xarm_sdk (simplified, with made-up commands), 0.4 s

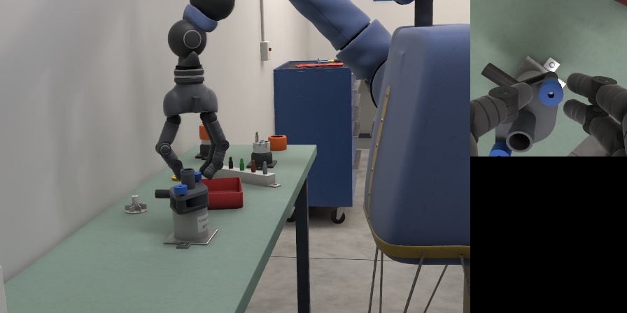R 545 171 130, 1 1 -100, -90 -43 -1, 33, tips 0 -28 176, 15 28 177, -15 27 178. Base. Camera 338 1512 435, 9 -98 -20, -100 -8 -4
arm.set_servo_cartesian([544.6, 171.1, 130.1, -179.5, 0.1, -64.4])
arm.set_gripper_position(183)
arm.move_thumb(0.0, -28.0, 176.0)
arm.move_index(15.2, 27.5, 177.5)
arm.move_middle(-15.2, 27.0, 178.0)
base.move(0.0, 0.0, 0.0)

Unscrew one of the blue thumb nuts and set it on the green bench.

arm.set_servo_cartesian([542.4, 169.6, 129.3, -179.6, 0.3, -95.4])
arm.set_gripper_position(184)
arm.move_thumb(0.0, -28.6, 176.0)
arm.move_index(15.2, 27.3, 177.5)
arm.move_middle(-15.2, 27.6, 178.0)
base.move(-0.1, -0.1, 0.0)
